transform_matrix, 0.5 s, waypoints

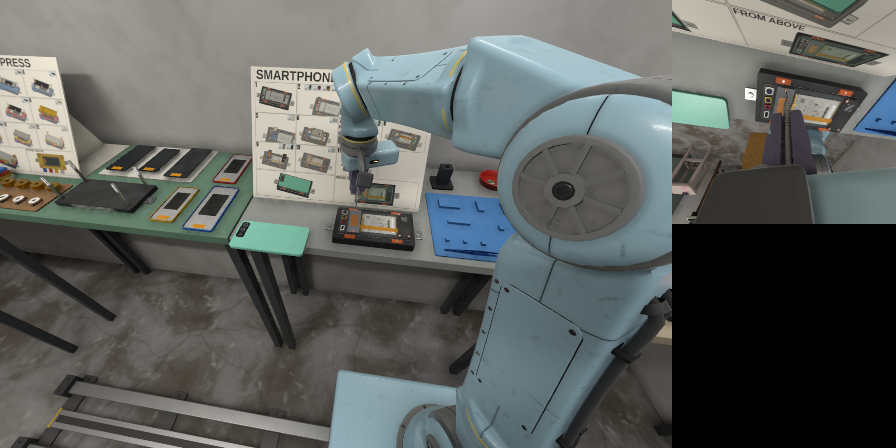R 446 214 100, 2 -1 -100, 40 -92 1, 7. Base. Head 8 46. Camera 19 196 426, 69 10 -72, 14 -99 0
matrix: 0.915 0.402 0.016 0.446 0.402 -0.915 -0.007 0.214 0.012 0.012 -1.000 0.100; gripper: 0.007
base: 0.000 0.000 0.000
head: 0.141 0.802

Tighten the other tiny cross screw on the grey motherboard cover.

matrix: 0.821 -0.571 0.004 0.450 -0.571 -0.821 -0.012 0.213 0.011 0.008 -1.000 0.095; gripper: 0.000
